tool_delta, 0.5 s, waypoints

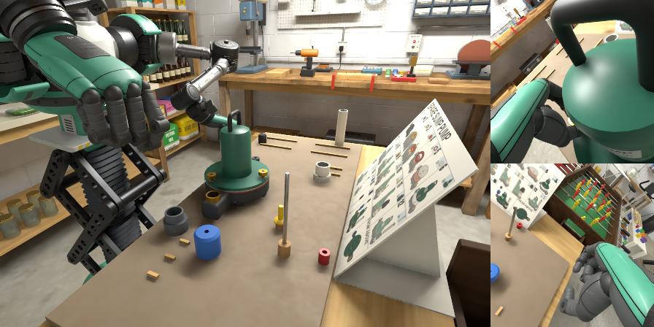R -144 130 308, 0 100 1, 94 0 -35, 14, tips 18 26 107, 17 68 108, 7 43 74, -10 41 66, -22 39 60. L -40 340 780, 16 98 -7, -80 9 -59, 15, tips 15 -30 124, 24 -59 125, 7 -62 125, -10 -40 63, -21 -40 56. Base. Camera 1254, -1 43 90, 100 3 0

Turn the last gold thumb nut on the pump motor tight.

R501499499500500500501t500500500i500500500m500500499r500500500l500500500 L500499501485508593485t503481494i498508497m499509496r500500495l500500497 B500500500
